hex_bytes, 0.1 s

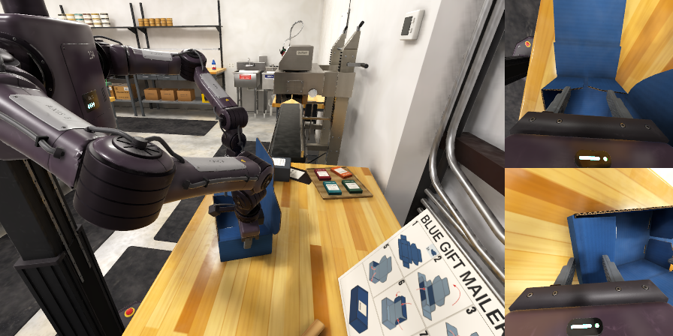R -23 522 559, -6 95 31, -20 -31 93, 50. L -63 506 778, 0 100 0, 98 0 17, 69. Base. Camera 596, 0 46 89, 100 0 0

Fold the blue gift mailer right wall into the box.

7FF7FA8418B48028038438008008008008008005FA800800800
